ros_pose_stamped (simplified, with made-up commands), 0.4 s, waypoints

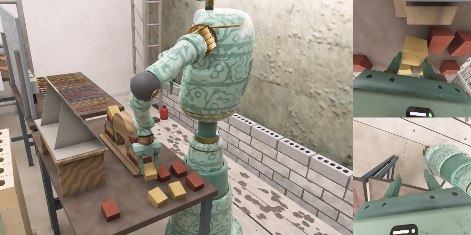R 296 -332 181, -1 0 -100, -96 27 1, 59. L 200 362 78, -16 18 -97, -85 -53 4, 50. Base. Camera -108 1388 800, 17 -90 -41, -98 -20 2
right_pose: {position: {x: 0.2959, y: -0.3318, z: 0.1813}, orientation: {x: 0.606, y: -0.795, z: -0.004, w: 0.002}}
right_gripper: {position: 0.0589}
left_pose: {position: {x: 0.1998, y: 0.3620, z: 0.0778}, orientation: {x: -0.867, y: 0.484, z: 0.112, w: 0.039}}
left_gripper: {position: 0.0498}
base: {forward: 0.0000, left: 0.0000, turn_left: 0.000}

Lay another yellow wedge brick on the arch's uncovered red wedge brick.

right_pose: {position: {x: 0.2959, y: -0.3320, z: 0.1812}, orientation: {x: 0.606, y: -0.795, z: -0.004, w: 0.002}}
left_pose: {position: {x: 0.2060, y: 0.3519, z: 0.1418}, orientation: {x: -0.709, y: 0.698, z: 0.099, w: 0.006}}
left_gripper: {position: 0.0427}
base: {forward: 0.0000, left: 0.0001, turn_left: 0.000}
